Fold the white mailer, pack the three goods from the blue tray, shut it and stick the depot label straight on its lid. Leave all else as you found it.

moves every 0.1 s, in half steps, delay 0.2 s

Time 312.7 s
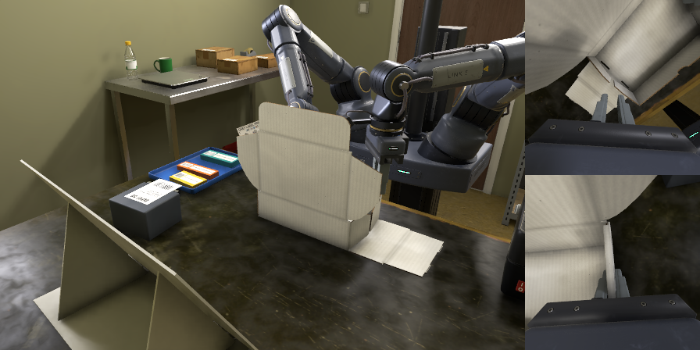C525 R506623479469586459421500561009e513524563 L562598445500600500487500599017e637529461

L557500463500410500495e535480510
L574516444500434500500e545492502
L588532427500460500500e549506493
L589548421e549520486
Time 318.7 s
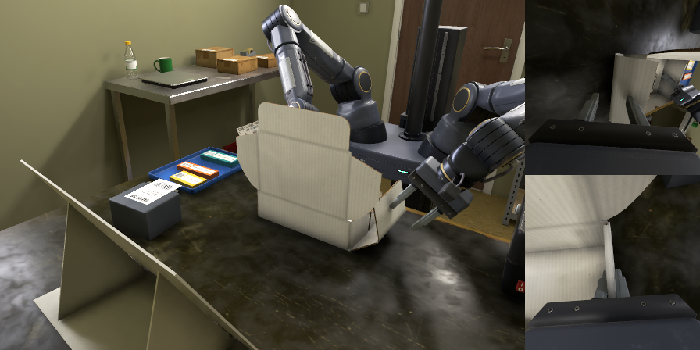C525 R506623479469586459421500561009e513524563 L571608435455582534434443550057e664543454

L469508524
L471512523498500499488
L476514519
L483512514
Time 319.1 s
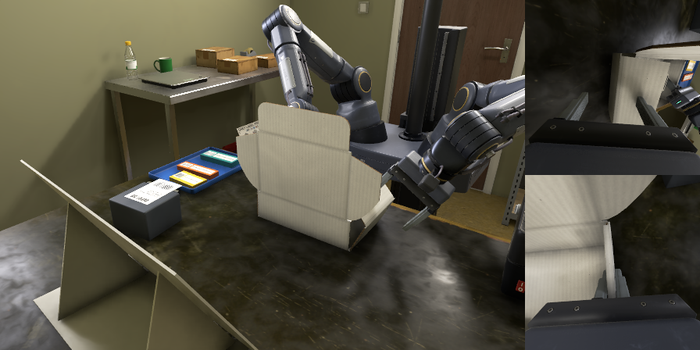C525 R506623479469586460421500561009e513524563 L565607440456584533433445550089e659541454

L493508508500502500500
L498504504
hold
L501500503
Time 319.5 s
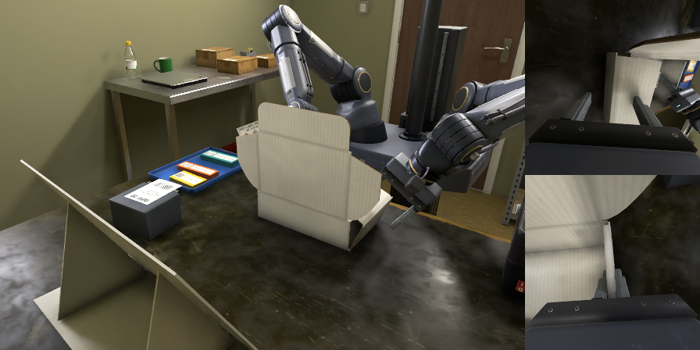C525 R506623479469586460421500561009e513524563 L561609443456584533433445550077e657541453

hold
hold
L489500512501500503485e497508496
L479498523503500504476e494510494
L475498525500500500500
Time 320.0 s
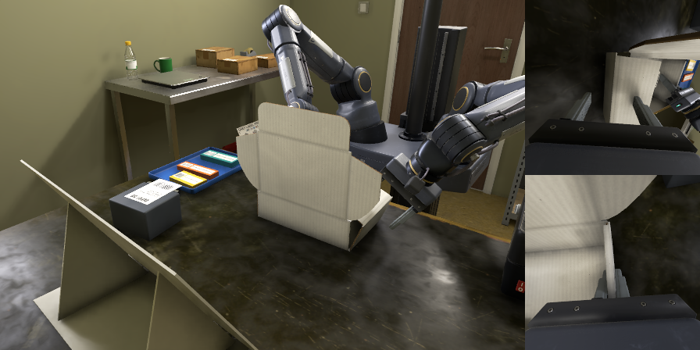C525 R506623479469586460421500561009e513524563 L561610443456583534434445550077e657542453

L474496522497500494473
L478500520490500485500
L481504515480500478489
L483514507462494473500
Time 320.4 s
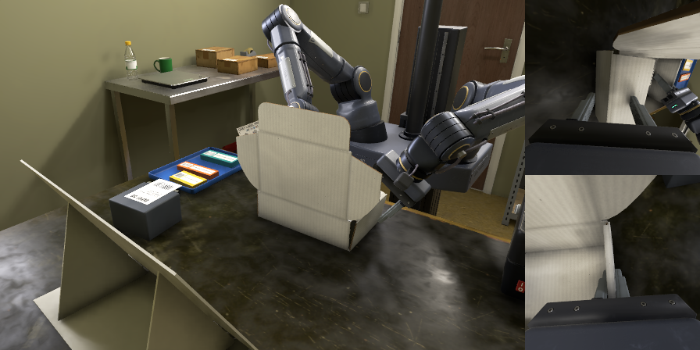C525 R506623479469586459421500561009e513524563 L557609447455583534434444550064e654542453

L486522497445490472500
L490526490436490475500e431434551
L492526486438492480496e429448550
L495528484444494490500e440462543
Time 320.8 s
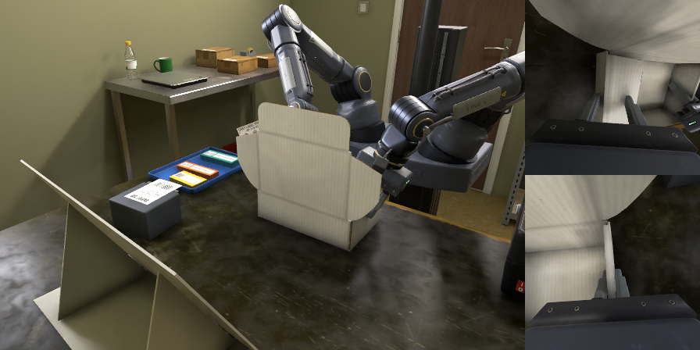C525 R506623479469586459421500561009e513524563 L553611449469594515425466557046e642530460

L499532481452498501495
L503532477462500516500
L505526478471500523495
L511518483484500516500
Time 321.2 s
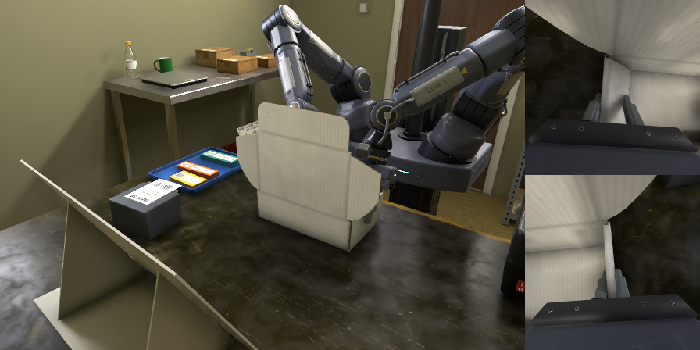C525 R506623479469586460421500561009e513524563 L551617445478593469420501560037e630521469

L512512491494500506467
L514510492
L512510491
hold
